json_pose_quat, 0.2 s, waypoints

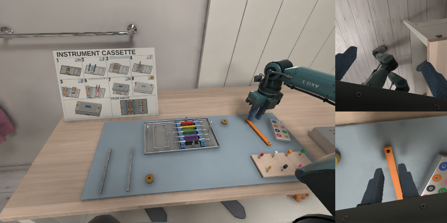R 427 -533 876, 1 0 -100, -13 -99 0, 26. L 287 423 982, 0 1 -100, 79 -62 0, 110. Base. Camera 109 -30 1310, 71 -27 -65, -35 -94 0
{"right": {"position": [0.427, -0.533, 0.876], "rotation": [0.002, -0.998, 0.065, -0.003], "gripper": 0.026}, "left": {"position": [0.287, 0.423, 0.982], "rotation": [0.003, -0.900, -0.437, -0.004], "gripper": 0.110}, "base": [0.000, 0.000, 0.000]}

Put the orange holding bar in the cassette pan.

{"right": {"position": [0.420, -0.532, 0.870], "rotation": [0.002, -0.998, 0.065, -0.004]}}
